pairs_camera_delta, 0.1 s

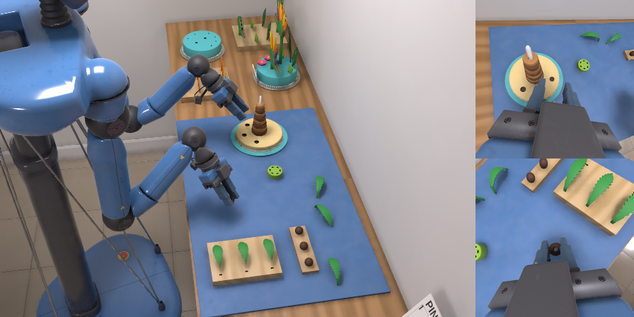R -21 124 1755, 49 82 31, -54 56 -63, 24. L 17 -159 1952, 66 65 37, -20 63 -75, 37. Base. Camera 2193, 0 -73 -68

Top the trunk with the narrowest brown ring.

R: position x=+22 y=-53 z=+19 rotation rx=+2.0 ry=-10.2 rz=-8.1 grip=-4 | L: position x=-33 y=+48 z=-13 rotation rx=-3.5 ry=+18.3 rz=+8.2 | base forward=+0 left=+0 turn_left=+0.0
